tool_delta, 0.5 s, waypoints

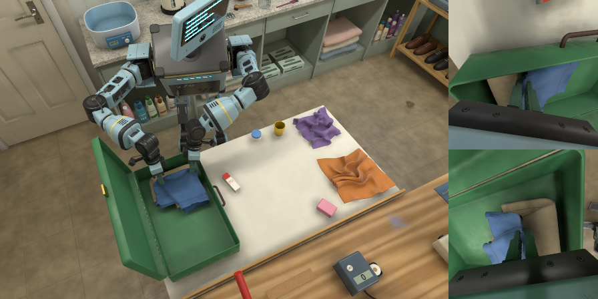R -309 1158 670, 10 97 -23, -37 25 89, 8. L -177 1157 722, -16 93 -34, 14 -32 -94, 8. Base. Camera 1240, -2 81 58, 100 3 0

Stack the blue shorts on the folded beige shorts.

R502529511491500500497 L494472511509497499498 B500500500
